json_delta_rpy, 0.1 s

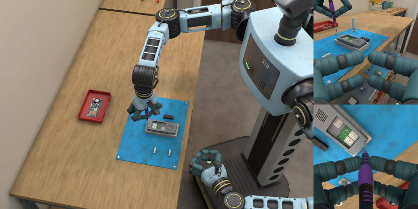R 510 -67 86, 1 -3 -100, 97 25 1, 3, tips 18 -10 107, 19 9 107, -19 5 109, -19 -4 109. L 375 142 76, 11 -99 -12, -99 -11 0, 3, tips 19 10 109, 19 -10 109, -19 -10 109, -19 10 109. Base. Camera 707 680 1135, -19 -59 -79, -95 31 0

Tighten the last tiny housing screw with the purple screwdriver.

{"right": {"position": {"x": 0.7, "y": 0.9, "z": 0.7}, "rotation": {"roll": 0.4, "pitch": 0.0, "yaw": 3.0}, "grip": 0.00}}
